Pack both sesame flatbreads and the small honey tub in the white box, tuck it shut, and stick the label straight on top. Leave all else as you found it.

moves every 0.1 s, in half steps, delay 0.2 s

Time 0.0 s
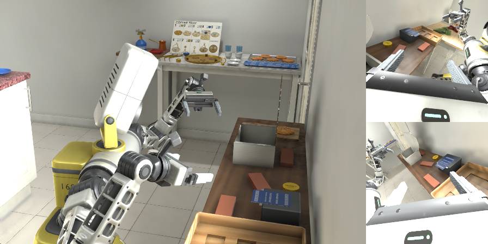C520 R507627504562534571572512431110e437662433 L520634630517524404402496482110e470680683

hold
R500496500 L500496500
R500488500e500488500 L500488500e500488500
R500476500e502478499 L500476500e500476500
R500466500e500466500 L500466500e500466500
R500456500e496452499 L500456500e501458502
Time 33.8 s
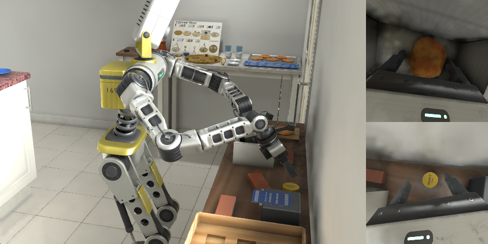C520 R591664577559581507511500401086e490638564 L577682644534594492476500403104e541627719

L492422502
L491408505
L494404516
L499414534500502500500
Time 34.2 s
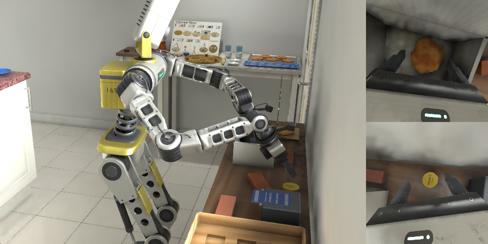C520 R591664577559581507511500401086e490638564 L576671645534594492476500403104e542622720

L509448564500504500500
L518482591501506502500
L524498601501506502500
L524502601500506500503
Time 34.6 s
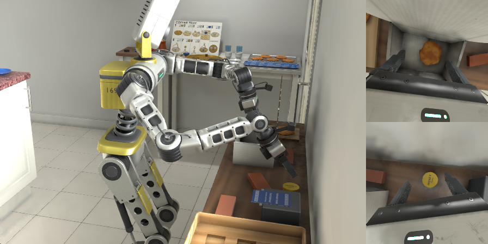C520 R591664577559581507511500401086e490638564 L577653655534594491474500403104e545614733

L523504600500506500500
L523502600500506500500
L524502601500504500500
L526502601500504500500
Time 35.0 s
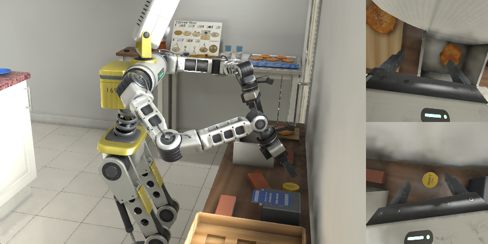C520 R591664577559581507511500401086e490638564 L581653675534594489470500405107e542615749

L531504597500506500500
L536508594500506500500
L553514582500506500500
L571520565500506500500
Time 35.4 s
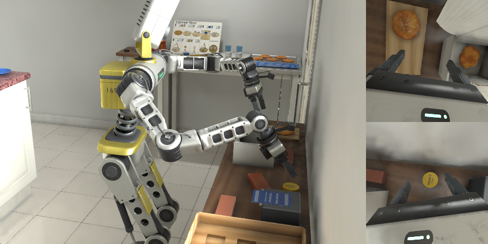C520 R591664577559581507511500401086e490638564 L587654698533593487466499406107e535616767

L585530533502506499500
L589534505
L576530490500502500500
L557520489499502498500
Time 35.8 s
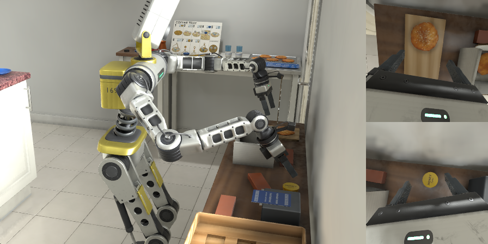C520 R591664577559581507511500401086e490638564 L602659712533593486462500408107e534617770

L531510493
hold
hold
hold
